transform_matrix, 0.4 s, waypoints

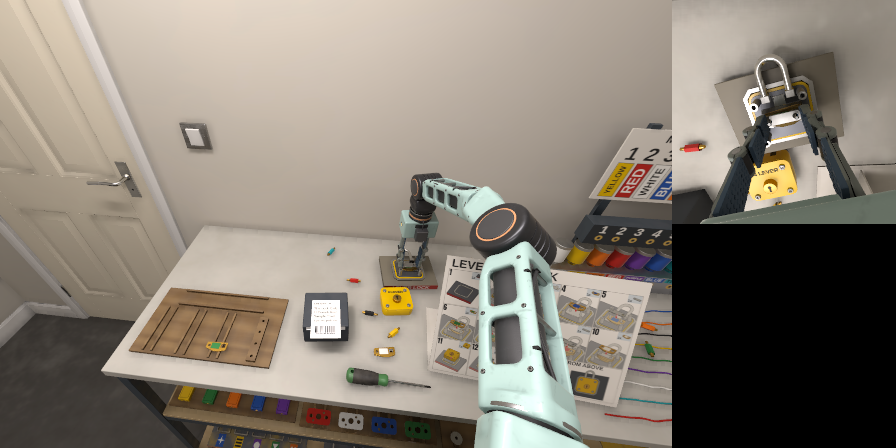R 706 -2 67, 0 0 -100, 14 -99 0, 45. Base. Camera 4 146 773, 77 10 -63, 13 -99 0
matrix: 0.990 0.144 0.005 0.706 0.144 -0.990 0.003 -0.002 0.005 -0.002 -1.000 0.067; gripper: 0.045
base: 0.000 0.000 0.000

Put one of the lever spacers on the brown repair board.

matrix: 0.990 0.144 -0.005 0.706 0.144 -0.989 0.011 -0.001 -0.004 -0.011 -1.000 0.068; gripper: 0.059
